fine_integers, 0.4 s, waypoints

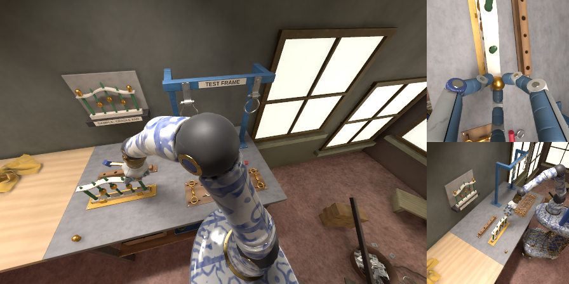R 412 404 169, 26 34 -90, 81 -59 1, 18, tips 0 -17 146, 14 8 146, -15 9 146. Base. Camera 2 159 728, 68 -18 -71, -24 -97 2
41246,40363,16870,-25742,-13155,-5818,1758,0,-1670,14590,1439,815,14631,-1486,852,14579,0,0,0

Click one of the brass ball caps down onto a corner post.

41234,40408,16069,-25742,-13151,-5814,2204,0,1339,12586,-2162,-1208,11514,1971,-1158,11560,-6,-10,-2
